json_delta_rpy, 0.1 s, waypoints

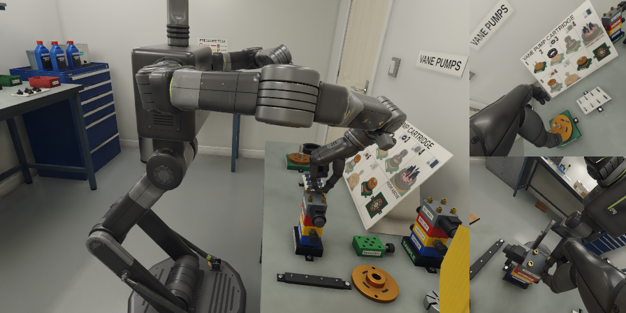R 423 -232 169, 0 0 -100, -100 8 0, 0, tips 12 38 123, 17 56 125, 6 45 63, -10 43 56, -22 42 51. L 414 190 247, 0 0 -100, -100 2 0, 72, tips 15 -3 125, 23 -90 126, 6 -91 126, -10 -40 66, -22 -39 59. Base. Camera 245 -865 530, -7 91 -41, 99 9 4

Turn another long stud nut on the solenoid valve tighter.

{"right": {"position": {"x": 0.3, "y": 0.3, "z": 0.2}, "rotation": {"roll": 0.1, "pitch": 0.0, "yaw": -2.1}, "thumb": {"thumb_x": 10.3, "thumb_y": 28.2, "thumb_z": -13.1}, "index": {"index_x": 5.0, "index_y": -25.7, "index_z": -12.9}, "ring": {"ring_x": -0.1, "ring_y": 0.2, "ring_z": -0.2}, "little": {"little_x": 0.7, "little_y": -0.9, "little_z": -0.1}}, "left": {"position": {"x": 0.0, "y": 0.1, "z": -0.1}, "rotation": {"roll": -0.7, "pitch": 0.1, "yaw": -0.2}, "thumb": {"thumb_x": 0.2, "thumb_y": 0.7, "thumb_z": -0.1}, "index": {"index_x": -0.1, "index_y": -0.3, "index_z": 0.0}, "middle": {"middle_x": 0.0, "middle_y": -0.2, "middle_z": 0.0}, "ring": {"ring_x": -0.1, "ring_y": -0.4, "ring_z": -1.2}, "little": {"little_x": 0.5, "little_y": 0.0, "little_z": -0.1}}, "base": {"forward": 0.0, "left": 0.1, "turn_left": 0.0}}
